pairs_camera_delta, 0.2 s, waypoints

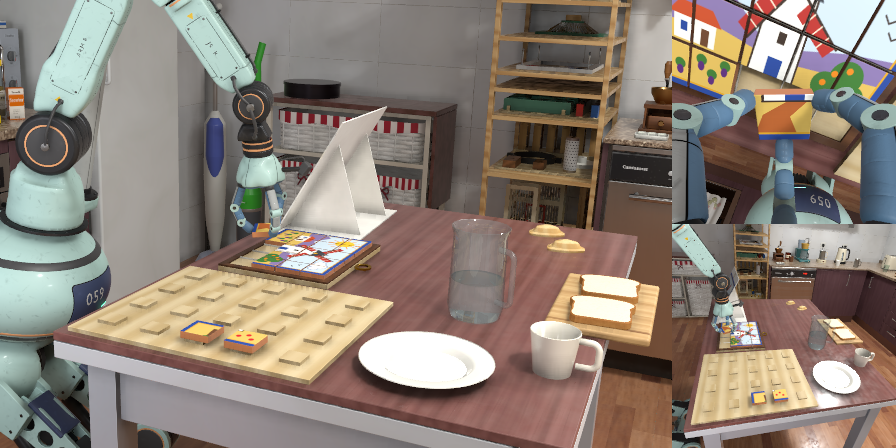R -142 3 1707, 6 93 35, -53 33 -78, 51, tips 0 -35 146, 30 17 146, -27 16 146. Base. Camera 527, 4 -96 -26

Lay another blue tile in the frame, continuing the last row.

position x=+3 y=+2 z=+29 rotation rx=+2.3 ry=+13.7 rz=+3.7 grip=-15 thumb thumb_x=+0 thumb_y=+7 thumb_z=-1 index index_x=-7 index_y=-6 index_z=-2 middle middle_x=+4 middle_y=-3 middle_z=-1
